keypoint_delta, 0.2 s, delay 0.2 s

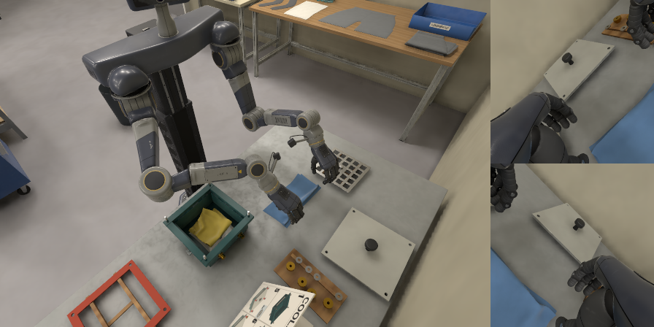R 113 826 467, 4 100 -2, 86 -5 -50, 47, tips 15 16 124, 21 78 125, 4 78 125, -13 78 121, -27 80 109. L 256 826 621, 3 100 -4, -56 5 83, 47, tips 15 -15 125, 21 -78 125, 4 -78 126, -13 -78 122, -28 -80 109. Base. Camera 916, -4 76 65, 100 5 0

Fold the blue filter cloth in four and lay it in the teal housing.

R492490497495501501507499494t500496500i500504500m500504500r500504500l500504500 L499498500496501508501500493t500504500i500496500m500496500r500496500l500496500 B500500500
